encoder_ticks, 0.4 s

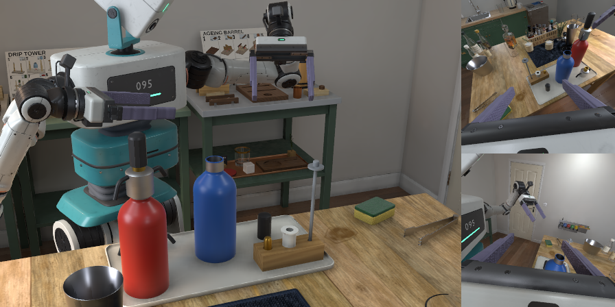R joints 29 43 9 134 -67 72 -16, 348 -100 345, 21 96 -17, 98 -21 3, 128. L joints 59 71 -12 127 -78 85 11, 419 228 323, 56 -51 -65, -68 -73 0, 128. Torso joints 394. Base. Camera 1322 -760 700, -69 62 -37, 67 74 0
2382,2539,2149,3573,1282,2869,1863,128,2714,2858,1908,3493,1165,3015,2177,128,394,0,0,2048

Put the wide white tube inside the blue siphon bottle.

2382,2540,2149,3573,1282,2869,1863,128,2760,2871,1828,3482,1157,3008,2176,128,395,0,0,2048
